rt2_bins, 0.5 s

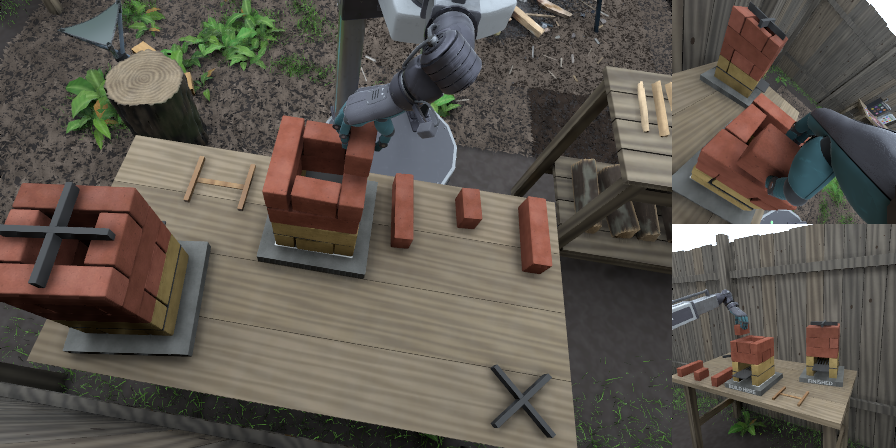R 583 -339 375, -1 1 -100, -34 -94 0, 45, tips 14 16 122, 20 76 123, 4 76 123, -13 76 119, -28 76 107. Base. Camera 1034 -498 990, -42 12 -90, 18 98 4

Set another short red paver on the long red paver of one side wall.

0 128 126 127 127 128 128 174 128 128 128 128 128 128 128 128 128 128 128 128 128 128 128 128 128 128
